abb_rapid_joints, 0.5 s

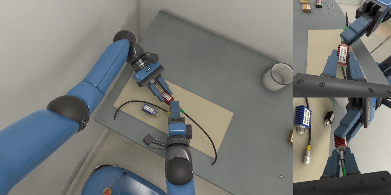R joints -31 -12 101 -10 -21 96, 501 19 113, 83 42 -38, 29 25 92, 17. L joints 5 31 44 58 -105 65, 527 68 101, -31 -85 -43, -94 34 0, 24. Torso joints 762. Base. Camera 268 3 871, 27 14 -95, 48 -88 0
T_ROB_R: MoveAbsJ [-30.8,-12.3,101.0,-10.1,-21.1,96.0], vmax, fine, tool0;
T_ROB_R: g_MoveTo 17.1;
T_ROB_L: MoveAbsJ [4.7,31.2,44.1,58.3,-104.9,65.5], vmax, fine, tool0;
T_ROB_L: g_MoveTo 24.2;
Set_torso [762.3];
Set_base [0.0,0.0,0.0];

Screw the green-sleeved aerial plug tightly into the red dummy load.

T_ROB_R: MoveAbsJ [-26.5,-2.6,107.0,6.0,-62.7,113.5], vmax, fine, tool0;
T_ROB_R: g_MoveTo 0.0;
T_ROB_L: MoveAbsJ [4.7,31.5,43.6,58.4,-105.0,65.2], vmax, fine, tool0;
T_ROB_L: g_MoveTo 0.0;
Set_base [0.1,-0.1,0.0];
